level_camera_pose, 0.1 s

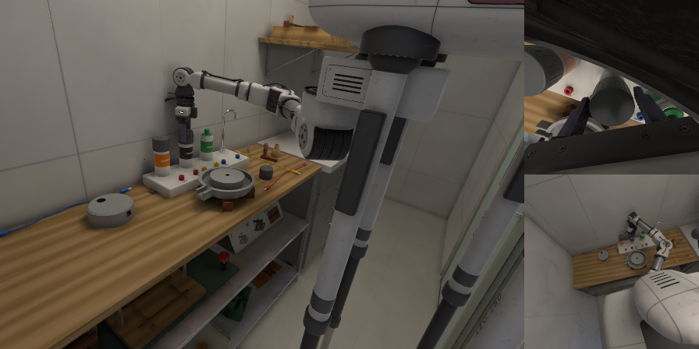R -271 353 1049, 0 100 0, -1 0 100, 69. Base. Camera 1325, 4 43 90, 100 -10 0
R432588512500600500499500600069 B500500500

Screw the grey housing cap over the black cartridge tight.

R432588512500600500449500586069
